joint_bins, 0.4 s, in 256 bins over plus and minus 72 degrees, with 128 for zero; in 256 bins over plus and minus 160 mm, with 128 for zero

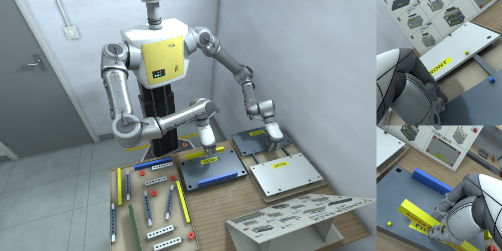R joints 68 28 -73 107 -142 96 -72, 532 23 99, -1 10 -99, 95 -31 -4, 8, tips 16 37 136, 23 61 136, 6 61 136, -11 43 72. L joints 15 48 -31 104 26 -46 30, 652 331 32, 20 -5 -98, -95 24 -21, 0, tips 22 -47 87, 19 -50 134, 7 -47 80, -11 -44 71. Torso joints 825. Base. Camera 1001 -354 871, -62 34 -71, 50 87 -2

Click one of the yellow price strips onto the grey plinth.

129 120 123 118 127 126 121 0 128 128 128 128 128 128 128 128 128 128 128 128 128 128 128 128 128 128 128 0 128 128 128 128 128 128 128 128 128 128 128 128 128 128 128 128
